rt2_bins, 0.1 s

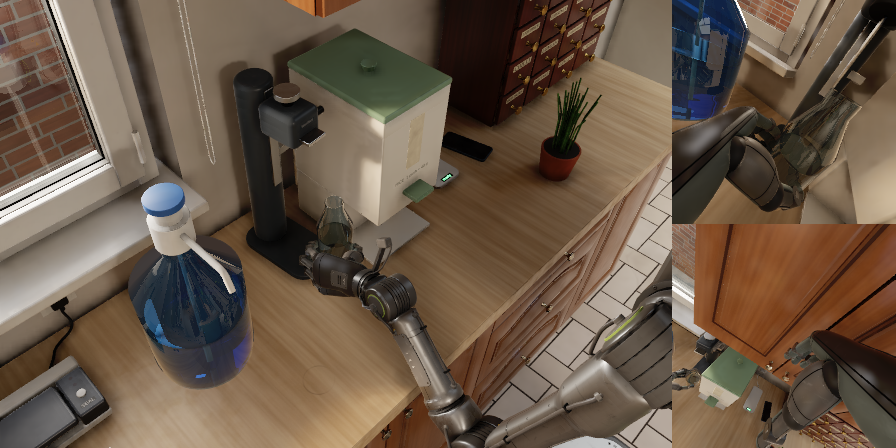R 592 -43 1752, 0 0 -100, 100 0 0, 114, tips 18 -13 147, 25 124 148, 5 125 149, -15 125 145, -33 123 122. L 720 242 987, 62 -63 -47, -71 -70 1, 69, tips 18 -11 148, 25 -98 150, 4 -97 149, -15 -91 145, -32 -93 130. Camera 57 865 2015, 50 -48 -72, -69 -72 -1

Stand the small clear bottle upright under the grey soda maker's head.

0 128 128 128 128 128 128 0 128 128 128 128 128 128 128 128 128 128 128 128 128 128 128 131 129 128 128 128 130 135 128 128 128 128 128 128 128 128 128 128 128 128 128 128 128
